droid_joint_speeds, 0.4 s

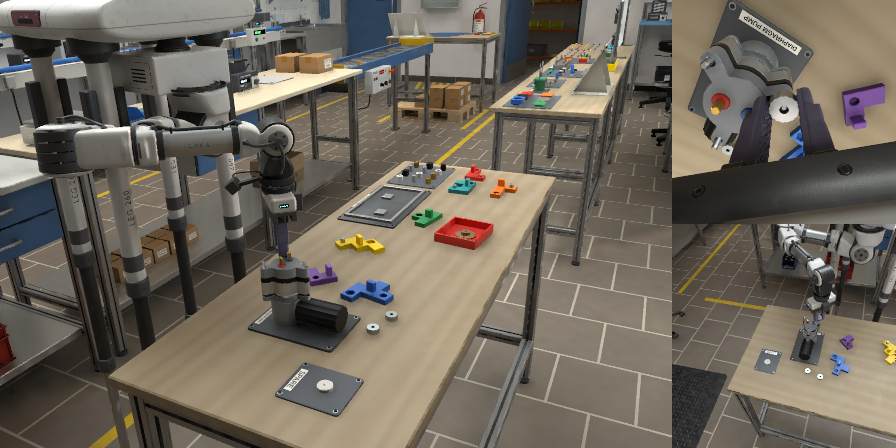R joints 83 98 -84 140 99 -88 1, 543 -67 146, -1 -1 -100, -83 55 0, 23. Torso joints 665. Base. Camera 1315 -789 628, -60 70 -39, 76 64 -4

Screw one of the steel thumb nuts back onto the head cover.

[0.01, 0.11, -0.07, 0.01, 0.01, 0.13, 2.23, 0.82, 0.009, 0.000, 0.000, 0.000]
